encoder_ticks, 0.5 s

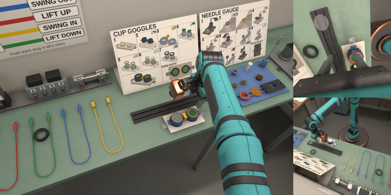R joints 21 -1 104 0 77 -114, 607 -212 69, 0 1 -100, -100 -5 0, 60. Camera 152 186 821, 56 -21 -80, -30 -95 3
2291,2042,3227,2053,2923,746,60

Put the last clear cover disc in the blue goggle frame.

2361,2130,3143,2050,2917,678,60
